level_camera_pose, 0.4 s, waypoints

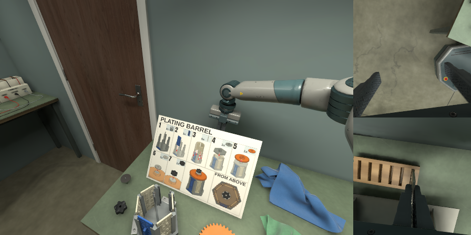R 211 497 581, -4 100 3, 90 5 -43, 4. L -545 251 215, 0 100 0, 100 0 8, 128. Base. Camera 623, 0 54 84, 100 0 0
R553624395496600503590505457004 L364563304500600500600500508128 B500500500

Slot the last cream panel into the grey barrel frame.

R547589388500600500582500443000
